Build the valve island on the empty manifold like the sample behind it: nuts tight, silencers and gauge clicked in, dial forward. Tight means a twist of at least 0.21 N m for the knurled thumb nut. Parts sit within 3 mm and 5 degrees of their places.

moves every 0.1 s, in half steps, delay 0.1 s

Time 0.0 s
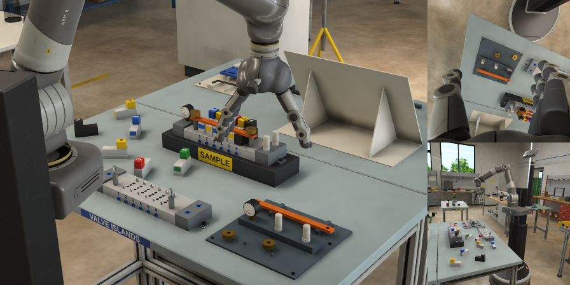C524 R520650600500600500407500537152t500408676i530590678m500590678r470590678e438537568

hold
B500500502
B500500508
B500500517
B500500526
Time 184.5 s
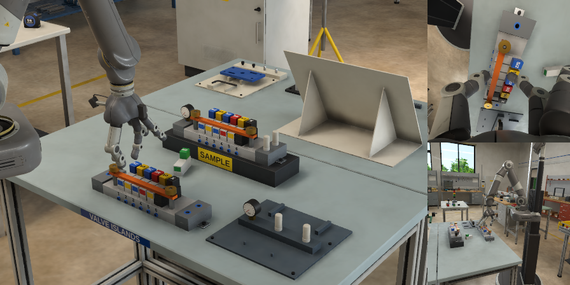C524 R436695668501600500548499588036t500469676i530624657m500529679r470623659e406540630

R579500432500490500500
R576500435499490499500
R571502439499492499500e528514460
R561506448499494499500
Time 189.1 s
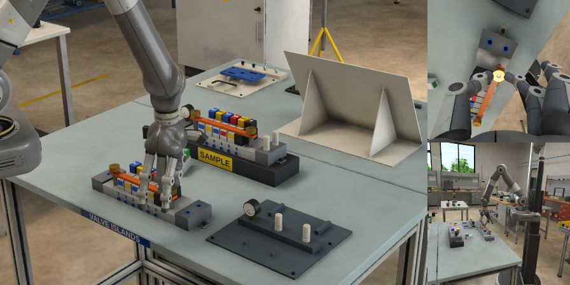C524 R465704643500600501467501405021t500477675i530595676m500521678r470600674e416549645

Rr500497501
hold
Rt500518493m500470486r500498501
Rt500508497m500486495r500501500
R499500501499500501500t500499500m500500501
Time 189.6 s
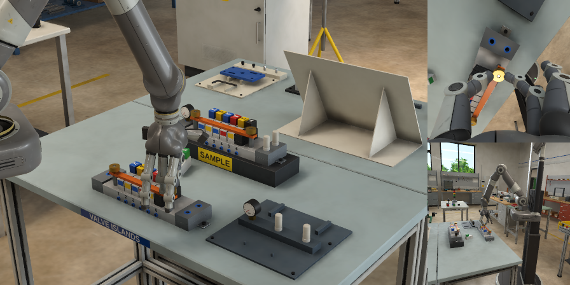C524 R465704643500600501470501405021t500477675i530595676m500521678r470596676e416549645

R499498501499468501500t500498500m500502500
R499496501500420500500t500497500m500503500
R500494500500394500500t500496500m500503499
R503490500500388500500
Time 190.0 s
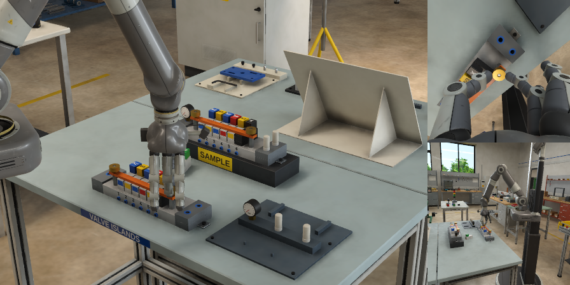C524 R465704644500600500499500400027t500475675i530595676m500524679r470597676e416549642

R501492501500388500500t500499500
R500496500500390500500t500499500i500512494m500502500r500511494
R500500500500390500500i500517491r500517490
R501500501501388501500i500517490r500520487
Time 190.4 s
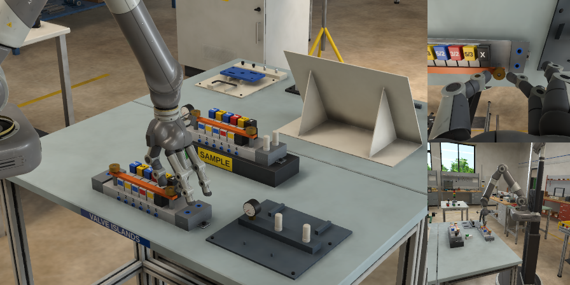C524 R465702644500600499581499442032t500472675i530600674m500527678r470602673e417547635

R501500501501388501500t500499501i500516489r500515489
R500500500500390500500i500514489r500511491
R499502499500390500500i500511492r500507494
R499508501500388500500r500505496e518508458
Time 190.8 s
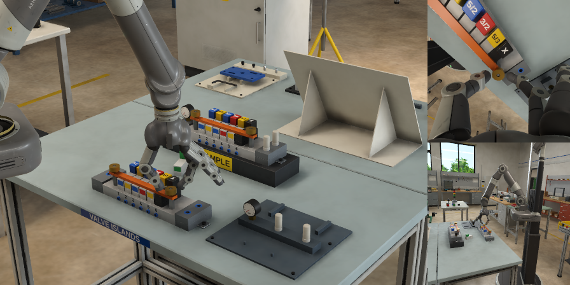C524 R465703644500600500599500513033t500471676i530618662m500527678r470620661e419547627

R500512500501388501500i500503498
R500514500501392501500i500501499
R500510500500424500500
R499504501500468500500
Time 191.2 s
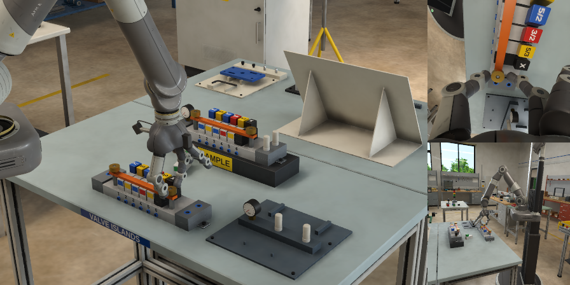C524 R465705644500600500549500587034t500471676i530624658m500527678r470625657e424550618

R500500500i500503498
hold
Ri500502498
hold
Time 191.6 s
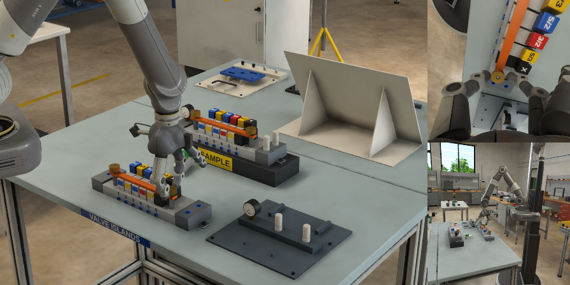C524 R465705644500600500543500590034t500470676i530624658m500527678r470625657e424550617

Rt500506500m500495500
hold
Rt500501500m500495500
R500500500499500499500m500495500
R501500501499502499500t500503499m500498499
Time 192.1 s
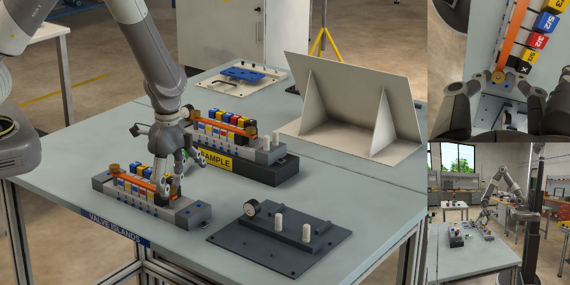C524 R465705644500600500543500590027t500473677i530625657m500523678r470625657e424550617

R501500501500508500500t500516495i500496504m500481493r500497503
R500500500500514500500t500528489i500493506m500466483r500493506
R500500500500522500500t500534484i500493506m500457476r500493506
R501500501500526500500t500532485i500492506r500492506
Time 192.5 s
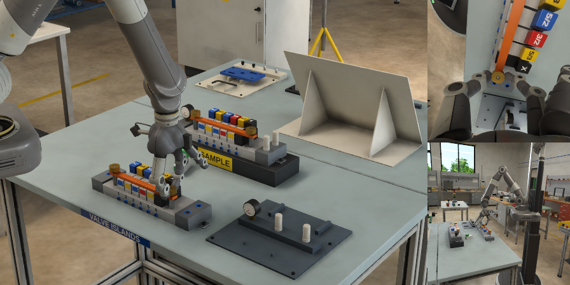C524 R465705644500600500548500588024t500474676i530622660m500521677r470622659e424550618

R501500501500516500500i500492506r500492506
R503498500500506500500i500492506r500492506
Ri500492505r500492505
Ri500492505r500492505
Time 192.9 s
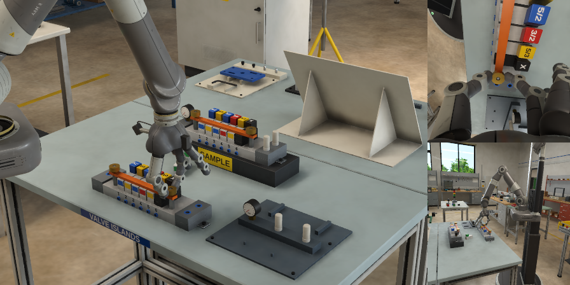C524 R464706644500600500558500581022t500476675i530612667m500520677r470613667e424550619

R504498499500508500500i500492505r500493504
R504500499499528499500i500492505r500492504
R506500497499548499500
R504498496500558500500i500497501r500494503
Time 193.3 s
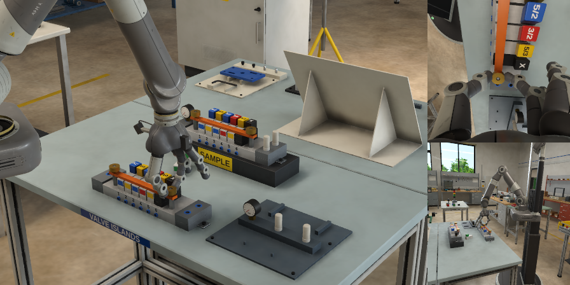C524 R464706644500600500566500575021t500476675i530603673m500520677r470603672e424550620

R504498496500552500500i500499500r500494503
R503500497500530500500
Ri500497501
hold
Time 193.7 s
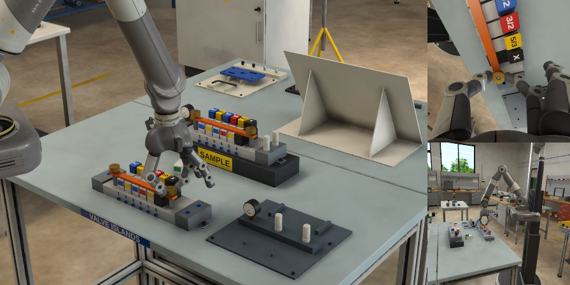C524 R465706644500600500587500550021t500476675i530600674m500520677r470596676e423549623

Ri500496502
R501498499500506500500
R501498499500516500500
R501498499500522500500
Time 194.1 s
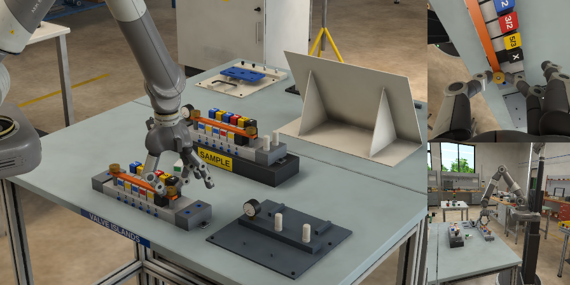C524 R465706644500600500588500548021t500476675i530595676m500520677r470595676e423549623

R501498499499516501500
hold
hold
Rt500520492m500471487
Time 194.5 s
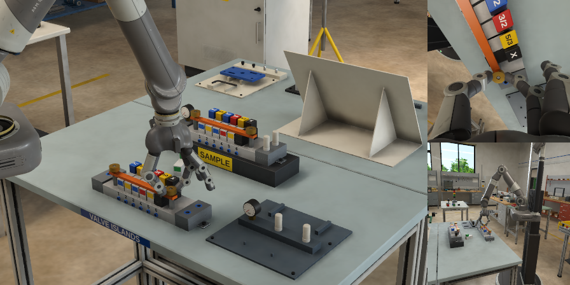C524 R465706644500600500591500541021t500476675i530595676m500520677r470595676e423549624

Rt500505499m500492498
R500500500500504500500t500499500m500501500
R500500500t500498500m500502500
Rt500497500m500503500
Rt500495500i500504498m500505500r500504498
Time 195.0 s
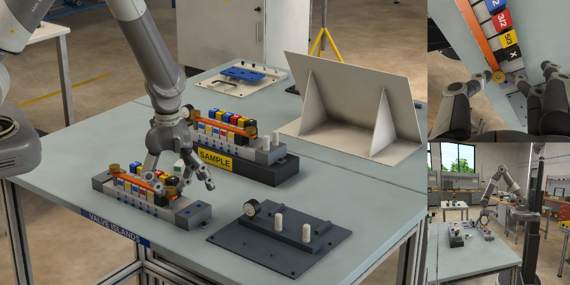C524 R465705644500600500592500540027t500473676i530595676m500523678r470595676e423549624

Rt500493500i500516491m500508500r500516491
R500500500i500520488r500522487
Rt500497500i500520487m500504500r500519488
Ri500515489r500514489
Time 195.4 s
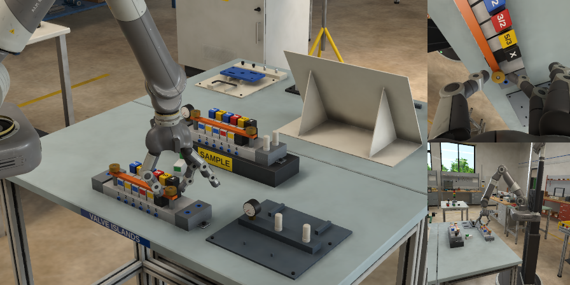C524 R465705644500600500592500539040t500467676i530611668m500530678r470612667e423549624

R500498500i500510492r500509493
R500494500i500506495r500506495
R500490500
R500484500i500502498r500501499
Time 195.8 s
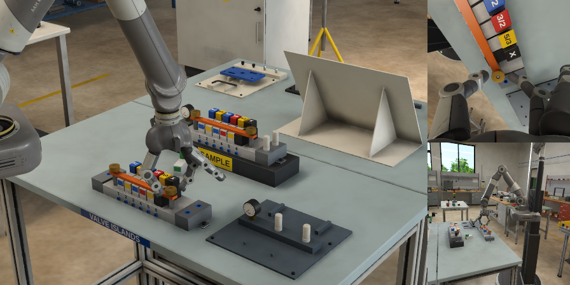C524 R465705644500600500592500539041t500467676i530623659m500531678r470624658e422549624

R504474499r500503497
R520464492500504500500
R543462482500510497500r500503497
R570472470500514497500r500503497
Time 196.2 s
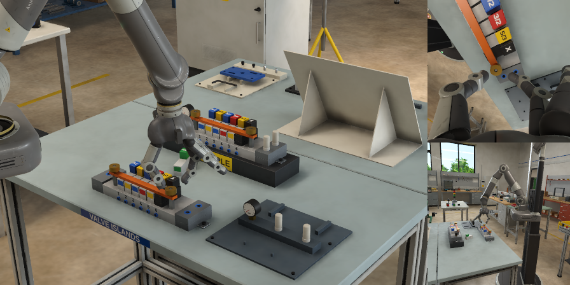C524 R467699643500600500592500538041t500467676i530624657m500531678r470623659e419547623

R592486463501518499500
R605496457501520499500
R606500455500520497500
R606500455500522497500
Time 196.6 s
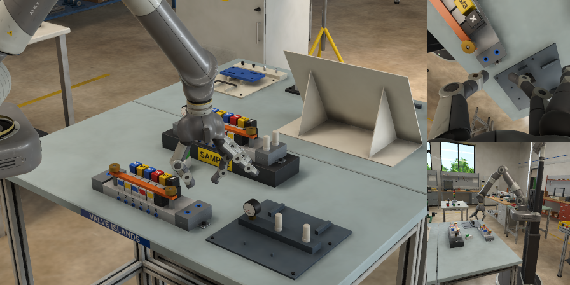C524 R489695634502600500597498524041t500467676i530625657m500531678r470622659e424550619

R606498458500522494500
R608500457500520494500
R605502457500520494500
R599506459500520494500
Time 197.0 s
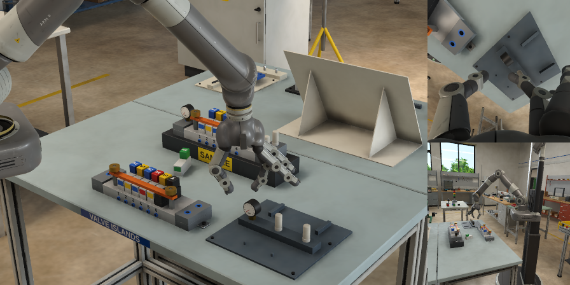C524 R512695625504600500600496508041t500467676i530625657m500531678r470622659e435560616

R586510466499518496500
R562518475500512497500
R539524483500508497500
R517522492
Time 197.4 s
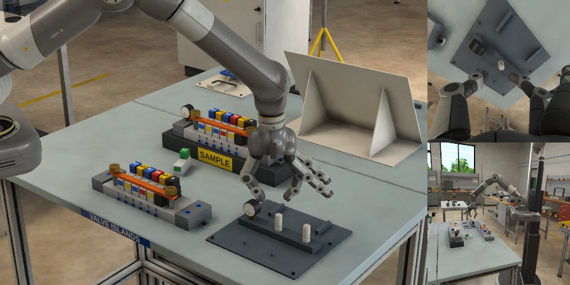C524 R528698619505600499600495497041t500467676i530625657m500531678r470622659e444571614

R504514499
R501506501
hold
hold
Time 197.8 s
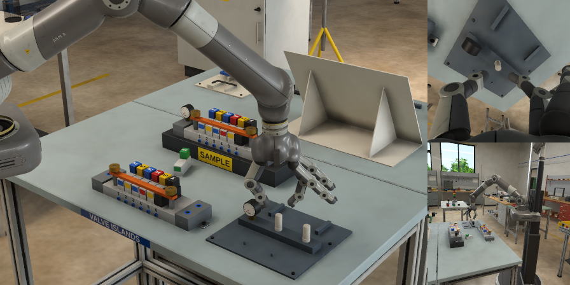C524 R530701617506600499600494495041t500467676i530625657m500531678r470622659e446574614

hold
hold
R500516503t500505500m500496500r500503498
R501534504500498500500
R501542504t500505500m500496500e514526492
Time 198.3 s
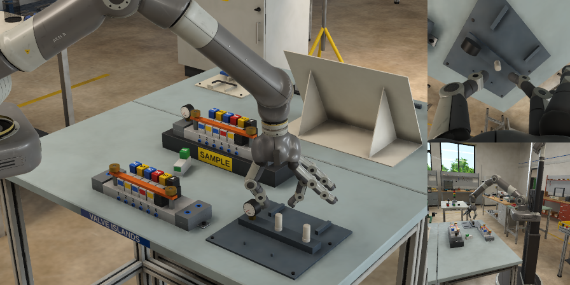C524 R530701618506600499600494495041t500467676i530625657m500531678r470622659e447575614

R503538503501498499500t500505500m500496500e513524491
R500528500t500505500m500496500e510516496
R499516501500498500500t500505500m500496500
R499508501t500505500m500496500
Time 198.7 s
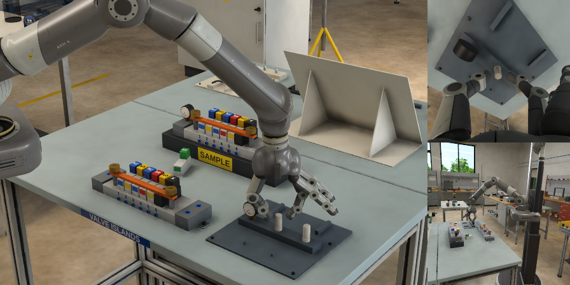C524 R531711618506600500600494497028t500473676i530625657m500525678r470624657e449580613

Rt500505500m500496500
Rt500505500m500496500
Rt500505500m500496500
Rt500505500m500496500
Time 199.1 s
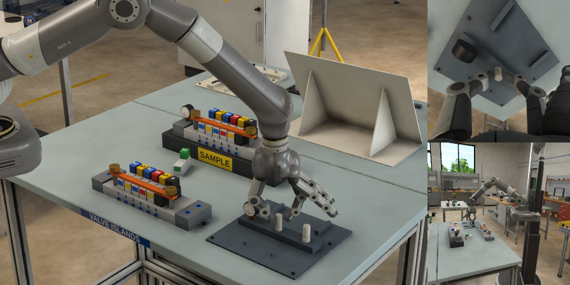C524 R531712618506600500600494497018t500479676i530625657m500520678r470625657e450580613

Rt500505500m500496500
Rt500506498i500499501m500491497r500499501
Rt500518491i500495505m500471486r500494505
Rt500529483i500493506m500455472r500493506
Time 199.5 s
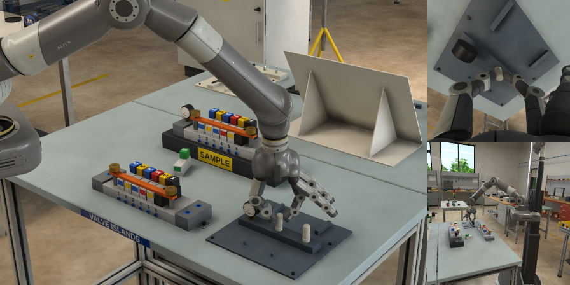C524 R531711618506600500600494497013t500482676i530624657m500519678r470624657e450580613

Rt500532481i500493506m500452468r500492506
R500498500t500532482i500492506m500452469r500492506
R500488500t500531483i500492506r500492506
R500476500i500492506r500492505
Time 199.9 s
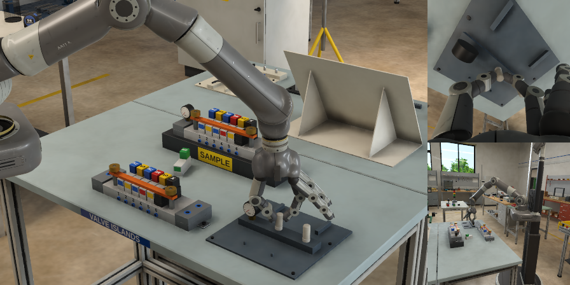C524 R531712618506600500600494497009t500485675i530618663m500517677r470617663e450580613

R497458500i500492505r500492505
R489442502500498500500i500492505r500492505
R466434510500490500500i500493504r500492505
R439438519500482500500i500493504r500492505
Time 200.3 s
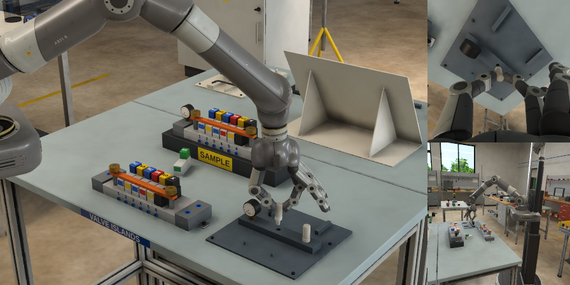C524 R530703618506600500600494498009t500485675i530607670m500517677r470606670e446574613

R414458525501478499500i500494503r500492504
R399480529501474499500
R394494530501472499500i500496502
R394500530500472500500i500496502m500451468r500497501
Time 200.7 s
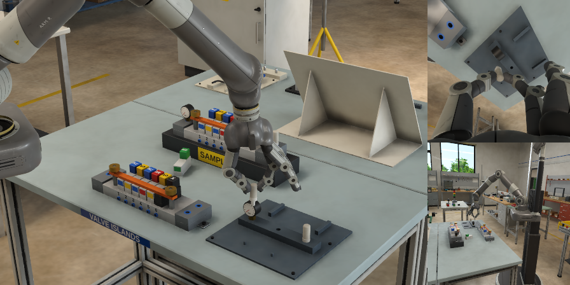C524 R512694624508600502599492514009t500485675i530600674m500517677r470597675e434559613

R394502533500472500500
R396504532503472500500
R401510529503474500500
R414518525501478501500
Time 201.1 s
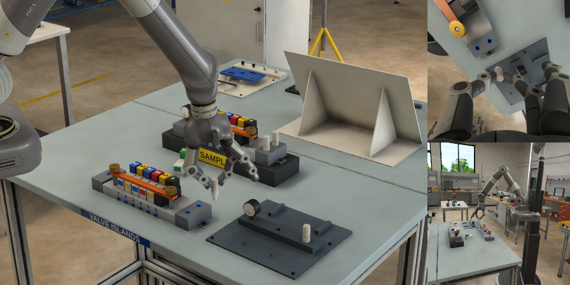C524 R489694631509599504593490535009t500485675i530596676m500517677r470594676e422549613

R440530518501484501500
R466536510501490501500
R486530505
R496520501
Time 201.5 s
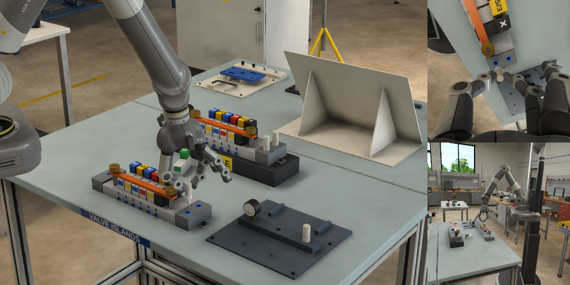C524 R476699635509599506588489546009t500485675i530596676m500517677r470594676e420547614

hold
hold
hold
hold
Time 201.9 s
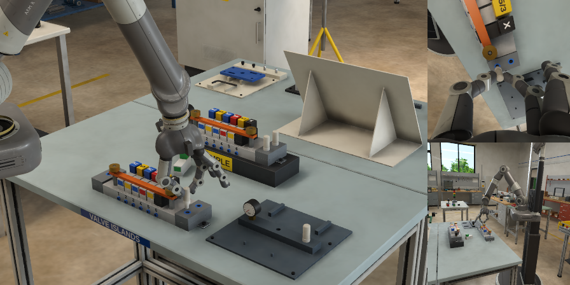C524 R475702635508599506588490547009t500485675i530596676m500517677r470594676e422548614

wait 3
R500504500499500499500
R500508500499500496500
R499510501497500494500
R499510501
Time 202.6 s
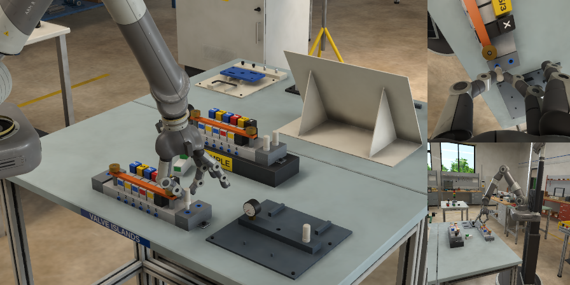C524 R475703635510599506588489547009t500485675i530596676m500517677r470594676e422548615

R499510501
R500512500
R500512500
R500512500
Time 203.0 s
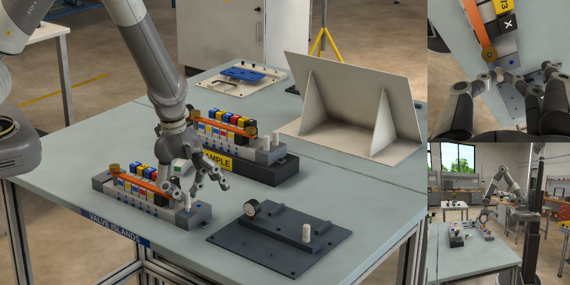C524 R475705635511599505587488547009t500485675i530596676m500517677r470594676e423549617

R500510500
R500510500
R500510500
R500512500
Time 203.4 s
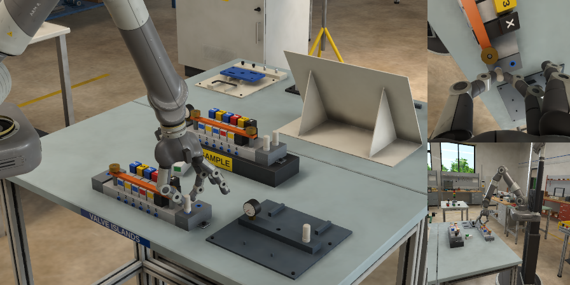C524 R475708635511599505587488547009t500485675i530596676m500517677r470594676e425551618

R500512500
R500514500
R500518500
R500522500i500499500m500452470
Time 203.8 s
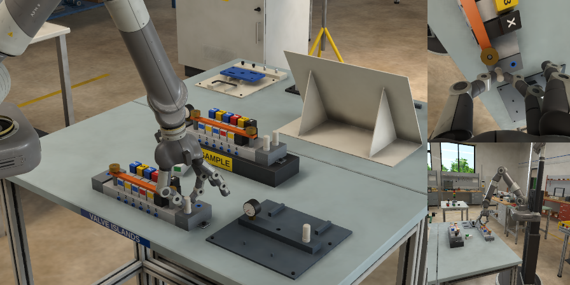C524 R475709635512599505587488547009t500485674i530596676m500517677r470594676e426552618

R501500501
R501498501
hold
hold
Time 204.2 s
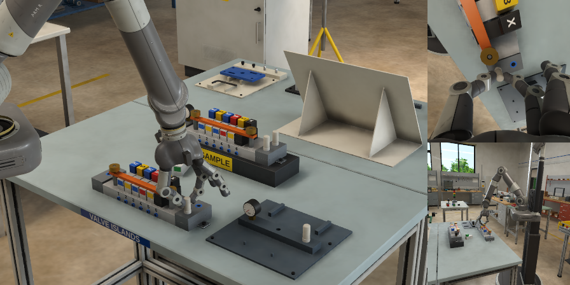C524 R475709635511599505587488547009t500485674i530595676m500517677r470594676e426552618

hold
hold
R501498501
R501496501
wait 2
R500498500t500517493m500473488
Rt500501500m500499500
R500496500t500498500m500501500
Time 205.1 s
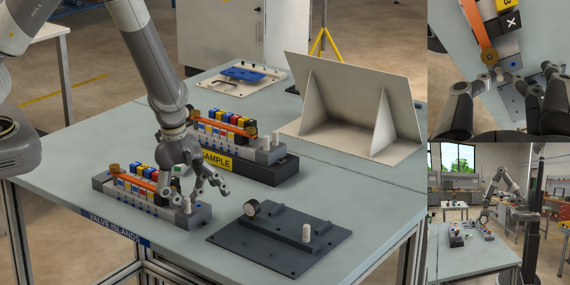C524 R475709635511599505587488547010t500485675i530595676m500517677r470594676e426552618

R500492500t500498500m500502500
R500484500t500497499m500503499
R501476499500502500500t500491500i500508496m500508500r500509496
R510464496500508500500t500484500i500517491m500511500r500519489
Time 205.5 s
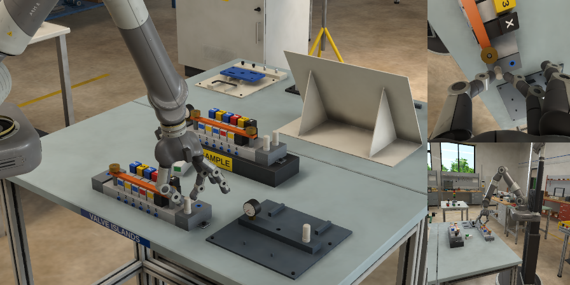C524 R475706635511599505587488547017t500481675i530595676m500521677r470594676e424550618

R524458491500518500500t500487500i500517490r500520489
R549468482500534503500t500492500i500516489r500518488
R569486471500548503500i500514489r500513490
R583498466500556503500i500511492r500509493
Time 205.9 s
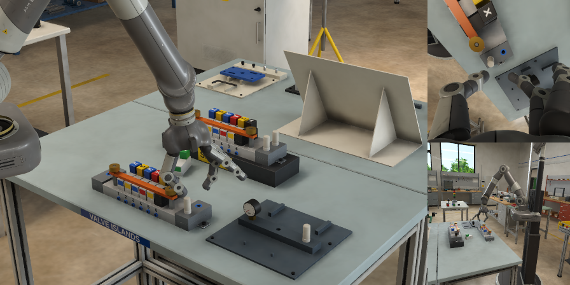C524 R482699632511599503595489529040t500467675i530614665m500531678r470617664e421548617

R585500465500558503500i500507495r500506495
R585500465499560501500i500503497
R585500465500560500500i500501499
R586500466500560500500i500501499
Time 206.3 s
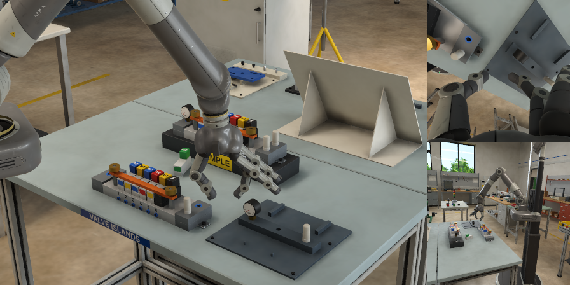C524 R501699624509600498598491484041t500467675i530623659m500531678r470624657e429554621

R585500465500558500500i500504496
R585500465500558500500
R586500463500560500500
R586500463501560499500i500503498
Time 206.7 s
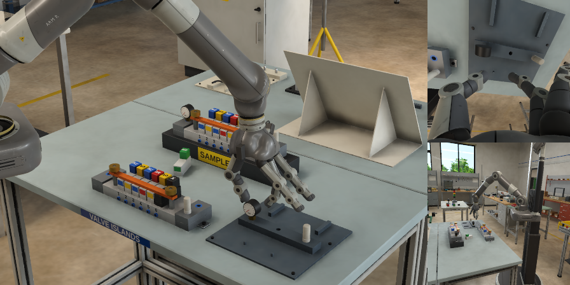C524 R520699616506600495581492442041t500467675i530622659m500531678r470624657e439565624

R585500465501558499500
R580500466501554499500
R573500470501550499500
R557504474500540500500
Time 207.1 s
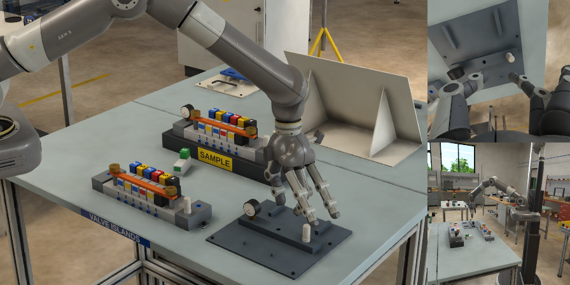C524 R538699609503600494549494413041t500467675i530624657m500531678r470624657e449580625

R540506482499528499500
R523510489500514497500
R511510495500506497500
hold
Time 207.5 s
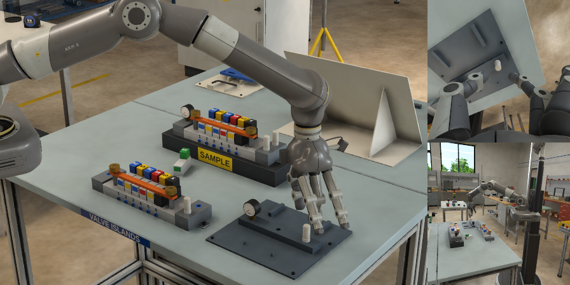C524 R545701605501600494532494405041t500467675i530625657m500531678r470624657e455591623

hold
hold
hold
hold
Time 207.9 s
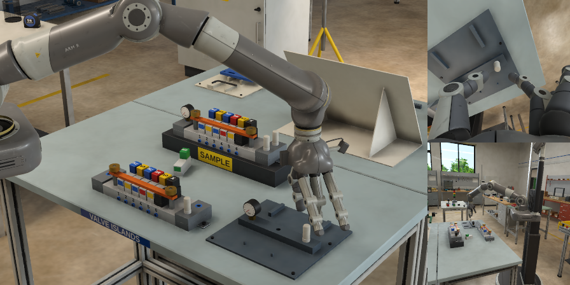C524 R546701605502600494531494405041t500467675i530625657m500531678r470624657e455592623

R501518501t500504500m500496500
R501534501
R501542501m500496500
R500538500t500504500m500496500
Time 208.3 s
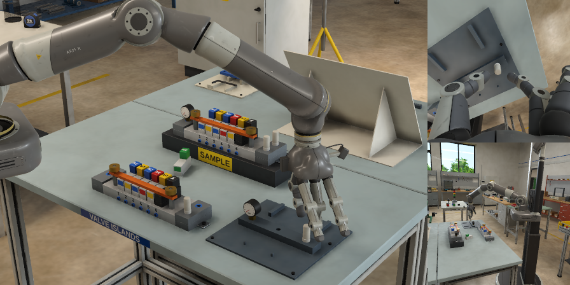C524 R546706605502600494532494405035t500470675i530625657m500528678r470624657e456594623

R500528500t500504500m500496500
R500516500m500496500
R500506500t500504500m500496500
Rt500504500m500496500
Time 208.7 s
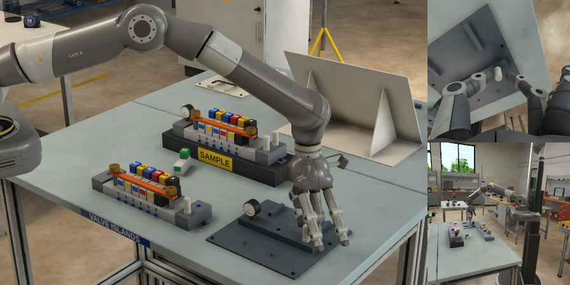C524 R546711605502600494532494405028t500473675i530625657m500524678r470624657e457598623

Rm500496500
Rt500504500m500496500
Rt500504500m500496500
Rm500496500
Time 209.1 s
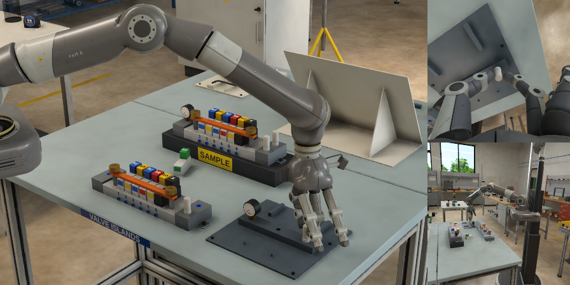C524 R546712605502600494532494405018t500478675i530625657m500519678r470624657e457598623

Rt500504500m500496500
Rt500499500m500501500
Rt500511496i500497503m500482492r500497503
Rt500523489i500493506m500464480r500493506
R500498500t500533482i500493506m500453469r500493506
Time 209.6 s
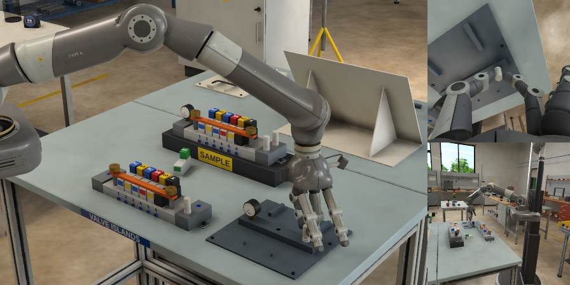C524 R546711605502600494532494405013t500480675i530624657m500516677r470624658e457598623

R500488500i500492506m500455470r500492506
R500474500i500492506m500454470r500492506
R499452501i500492506r500492506
R491434505500498500500t500531484i500492505r500492505
